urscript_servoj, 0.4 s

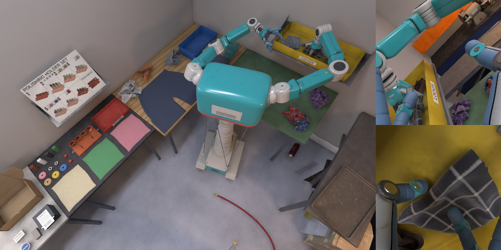R joints 84 77 -71 85 90 -86 47, 543 -441 1210, 24 -10 -96, 91 -33 26, 37, tips 0 -25 123, 96 0 108, 0 25 123, -92 0 112. L joints 81 6 -39 54 -41 72 -159, 419 -172 1343, -53 -85 -1, -85 53 0, 79, tips 0 46 124, 90 0 114, 0 -46 123, -95 0 110. Torso joints 579. Base. Camera -792 -85 2350, 40 22 -89, 35 -93 -8
servoj([1.4722, 1.3411, -1.2430, 1.4822, 1.5666, -1.5017, 0.8171]) # right
rq_move(181) # right
set_thumb([0.000, -0.025, 0.123]) # right
set_index([0.096, 0.000, 0.108]) # right
set_middle([0.000, 0.025, 0.123]) # right
set_ring([-0.092, 0.000, 0.112]) # right
servoj([1.4054, 0.1051, -0.6720, 0.9421, -0.7090, 1.2486, -2.7689]) # left
rq_move(95) # left
set_thumb([0.000, 0.046, 0.124]) # left
set_index([0.090, 0.000, 0.114]) # left
set_middle([0.000, -0.046, 0.123]) # left
set_ring([-0.095, 0.000, 0.110]) # left
set_torso([0.579])
set_base([0.000, 0.000, 0.0000])

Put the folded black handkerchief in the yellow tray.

servoj([1.4619, 1.3406, -1.2434, 1.4877, 1.5645, -1.4933, 0.8207]) # right
rq_move(180) # right
set_index([0.097, 0.000, 0.108]) # right
set_ring([-0.096, 0.000, 0.109]) # right
set_thumb([0.000, 0.047, 0.124]) # left
set_index([0.094, 0.000, 0.110]) # left
set_ring([-0.097, 0.000, 0.108]) # left
set_base([0.000, 0.000, -0.0005])
